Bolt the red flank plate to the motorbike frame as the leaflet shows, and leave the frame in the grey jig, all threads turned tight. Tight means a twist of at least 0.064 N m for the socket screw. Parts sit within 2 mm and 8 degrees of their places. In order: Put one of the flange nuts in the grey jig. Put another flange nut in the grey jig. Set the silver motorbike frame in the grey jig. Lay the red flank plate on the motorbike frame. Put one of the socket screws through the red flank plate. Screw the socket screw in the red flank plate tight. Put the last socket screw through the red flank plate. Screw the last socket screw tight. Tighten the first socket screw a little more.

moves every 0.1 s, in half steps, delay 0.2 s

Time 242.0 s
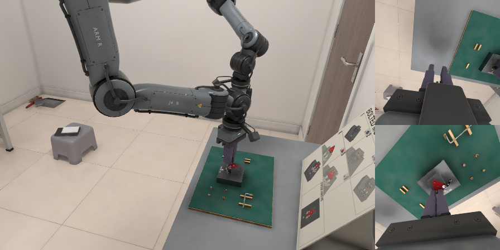C530 R539644445500600500433500426006e459569407 L550631497500600500480500402020e533532563

R507500505500594500500
R509500504500614500500e505496536
R511500504500618500500
R511500502500618500500
R510500498500608500510
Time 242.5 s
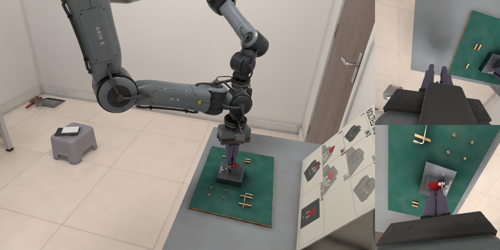C530 R541644445500600500401500488007e459569412 L551631497500600500480500402020e533532563

R508500498500568500506
hold
hold
hold
hold
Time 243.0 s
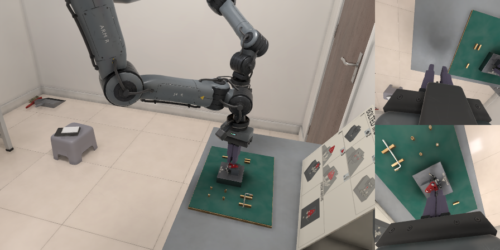C530 R543644445500600500413500550007e462567419 L550631497500600500480500402020e533532563

R498500500500500500500
hold
R500500500
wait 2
R498488488500482500500
R493476475500460500500
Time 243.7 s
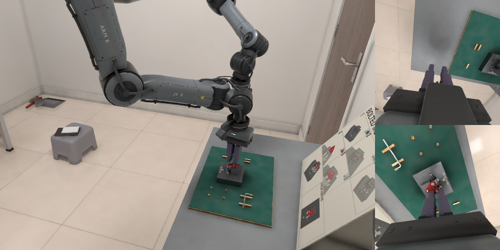C530 R543644445500600500413500549012e462567419 L551631497500600500480500402020e533532563

R490482459500444500500
R489492455500436500500
R491496467500450500500
R494498483500472500500
hold
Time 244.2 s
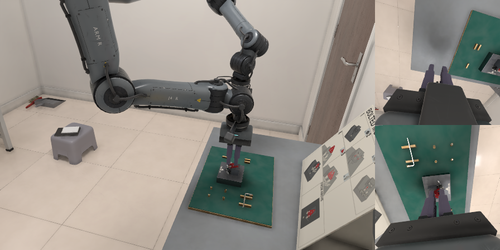C530 R541640438500600500401500512012e457569411 L550631497500600500480500402020e533532563

R500500498500498500500
R500500500
hold
hold
R500510500
R500518500
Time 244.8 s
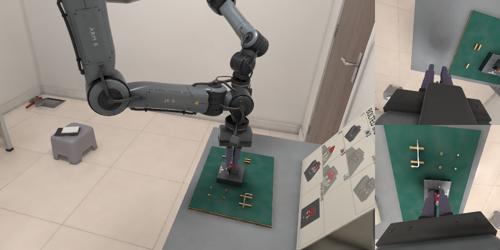C530 R540640435500600500400500499012e456569409 L551631497500600500480500402020e533532563

R500516500
R500512500
R500510500
R500508500
R500504500
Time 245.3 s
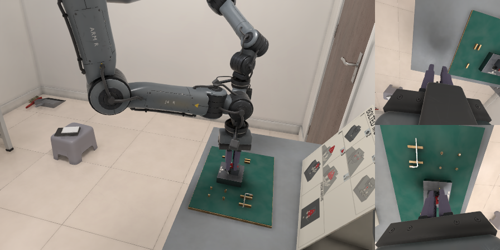C530 R540643435500600500400500500012e456569410 L551631497500600500480500402020e533532563

hold
hold
R500500498
R500498498
R500498500
hold
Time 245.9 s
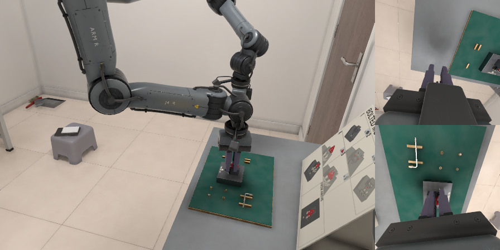C530 R540644435500600500400500500012e456569410 L551631497500600500480500402020e533532563

hold
R500500500500500500488
hold
hold
hold
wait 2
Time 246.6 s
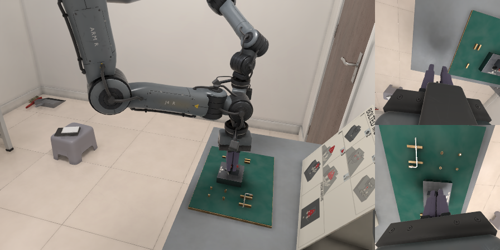C530 R540644435500600500400500500006e456569410 L551631497500600500480500402020e533532563

hold
R496500501500550500500
R490500502500600500500e499496533
R491500504500616500500
R491500508500616500500
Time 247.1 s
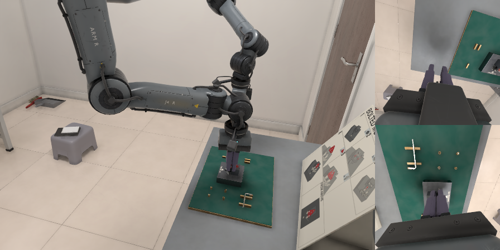C530 R540644435500600500401500515006e456569411 L550631497500600500480500402020e533532563

R494500509500618500500e508494537
R496500509500610500510e504496522
R499500506500568500507e501500506
R500500502
hold
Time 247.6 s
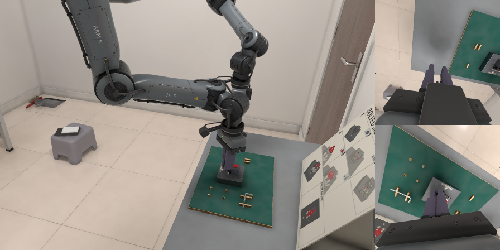C530 R537644437500600500468500595006e457568421 L550631497500600500480500402020e533532563

R500500500500492500500
R501500496500450500500
R504500491500406500500
R506500489500386500500
R509500494500382500500
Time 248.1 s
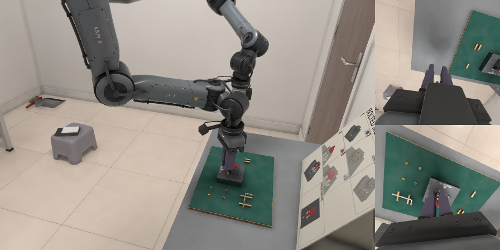C530 R538644437500600500453500588013e456569416 L551631498500600500480500402020e533532563

R509500496502384500500
R510500498502392500487
R506500499500434500500
R502500500500478500500
hold
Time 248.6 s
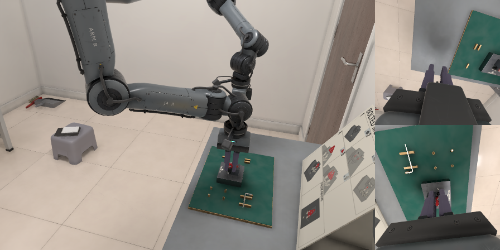C530 R540644435500600500400500509013e456569409 L551631497500600500480500402020e533532563

hold
hold
R500500500500510500500
R496500501500550500500
R492500502500594500500
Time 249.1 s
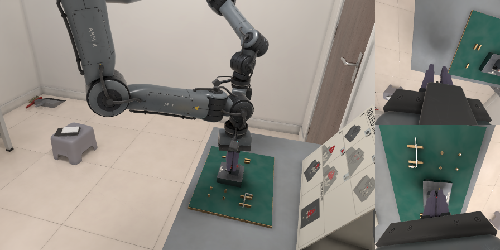C530 R540644435500600500400500499006e456569408 L551631497500600500480500402020e533532563

R491500504500614500500e499496533
R491500508500616500500
R494500509500616500500
R496500509500608500510
R499500506500568500507
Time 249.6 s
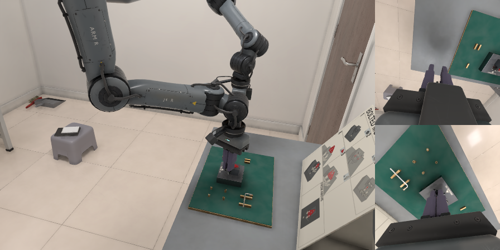C530 R538644436500600500432500573006e455569415 L551631497500600500480500402020e533532563

R500500502
hold
R500500500500492500500
R504500497500450500500
R505500493500406500500
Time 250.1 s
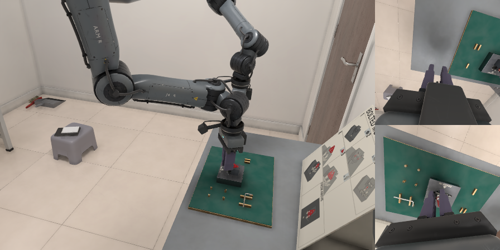C530 R537644437500600500477500597013e456568420 L551631497500600500480500402020e533532563

R506500489500386500500
R507500493500382500500
R509500496500384500500
R509500496500392500487
R505500497502434502500
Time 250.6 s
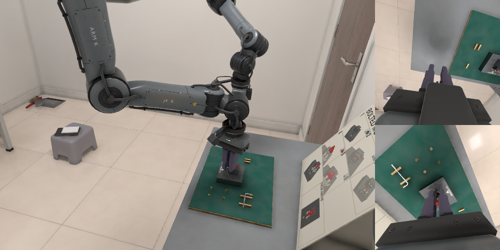C530 R539644436500600500413500550013e455569411 L550631497500600500480500402020e533532563

R502500500502478502500
R500500502
hold
hold
R500500500500510500500
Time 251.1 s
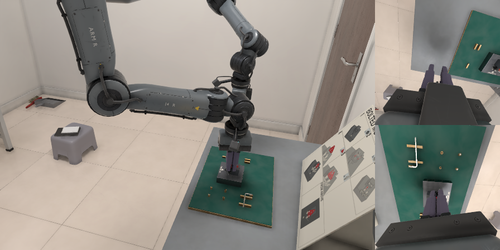C530 R540644435500600500400500499007e456569408 L551631497500600500480500402020e533532563

R496500501500550500500
R492500502500594500500e495500524
R491500504498614500500e497498533
R491500506498616500500
R494500509500616500500
